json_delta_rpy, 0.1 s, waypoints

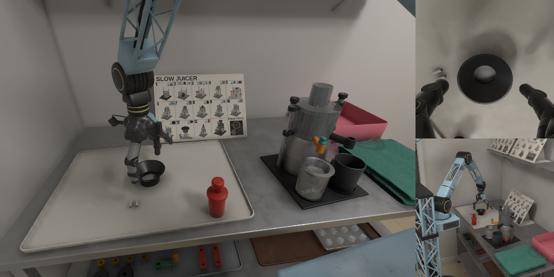R 664 367 83, 0 0 -100, 86 -50 0, 125, tips 0 -75 176, 30 124 157, 0 73 178, -30 124 157. Camera 83 333 500, 83 -24 -51, -28 -96 1

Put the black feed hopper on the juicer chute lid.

{"arm": {"position": {"x": 0.0, "y": 0.0, "z": -12.7}, "grip": 0.80, "thumb": {"thumb_x": 0.0, "thumb_y": 3.0, "thumb_z": 0.0}, "index": {"index_x": 0.0, "index_y": -0.6, "index_z": 0.2}, "middle": {"middle_x": 0.0, "middle_y": -2.0, "middle_z": 0.0}, "ring": {"ring_x": 0.0, "ring_y": -0.6, "ring_z": 0.6}}}
